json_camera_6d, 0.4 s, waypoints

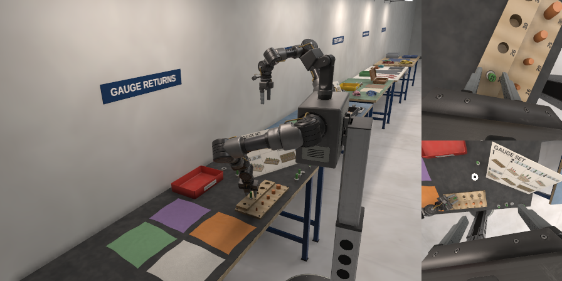R 343 -252 1924, 6 94 34, 47 -33 82, 110. L 235 315 1800, 21 71 67, 92 9 -38, 42. Base. Camera 985, -5 -94 -34
{"right": {"position": [0.343, -0.252, 1.924], "rotation": [-0.880, -0.114, 0.461, 0.471, -0.328, 0.818], "gripper": 0.110}, "left": {"position": [0.235, 0.315, 1.800], "rotation": [0.331, -0.699, 0.634, 0.920, 0.089, -0.383], "gripper": 0.042}, "base": [0.000, 0.000, 0.000]}

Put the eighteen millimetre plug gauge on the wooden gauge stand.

{"right": {"position": [0.343, -0.252, 1.924], "rotation": [-0.880, -0.114, 0.461, 0.471, -0.328, 0.818], "gripper": 0.110}, "left": {"position": [0.204, 0.267, 1.746], "rotation": [0.305, -0.698, 0.648, 0.931, 0.076, -0.356], "gripper": 0.042}, "base": [0.000, 0.000, 0.000]}
